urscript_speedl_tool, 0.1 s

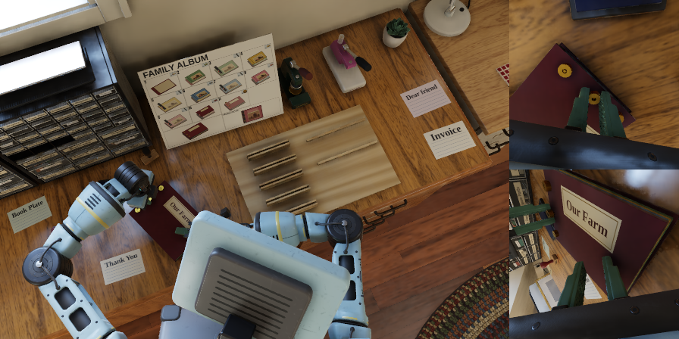R -222 1385 269, -76 61 22, 59 79 -16, 24. L -340 1393 381, 0 100 0, 20 0 98, 15. Base. Camera 1435, 0 95 32, 100 0 0

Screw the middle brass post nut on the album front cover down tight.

speedl(in_tool([0.000, 0.000, 0.000, 0.00, 0.00, 0.00]), a=5) # right
rq_move(195) # right
speedl(in_tool([-0.002, -0.005, 0.000, 0.00, 0.01, 2.09]), a=5) # left
rq_move(232) # left
set_base([0.000, 0.000, 0.00])
